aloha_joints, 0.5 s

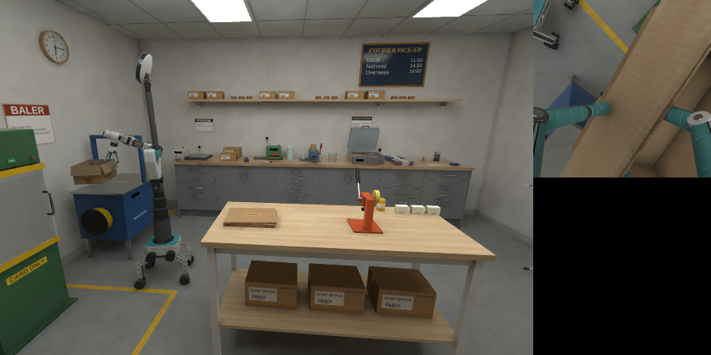R joints 107 37 -77 120 -87 101 -97, 423 -59 1130, 31 0 -95, 95 1 31, 24, tips 0 -22 199, 13 10 198, -13 10 198. Torso joints 360. Base. Camera -628 2483 1630, -15 -96 -24, -99 16 0
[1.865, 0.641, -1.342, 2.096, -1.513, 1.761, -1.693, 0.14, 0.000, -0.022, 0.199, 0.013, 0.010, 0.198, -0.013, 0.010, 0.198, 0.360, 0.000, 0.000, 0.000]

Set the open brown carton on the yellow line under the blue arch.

[1.869, 0.640, -1.341, 2.104, -1.515, 1.762, -1.684, 0.05, 0.000, -0.014, 0.197, 0.010, 0.006, 0.197, -0.010, 0.006, 0.197, 0.360, 0.083, 0.002, -0.037]
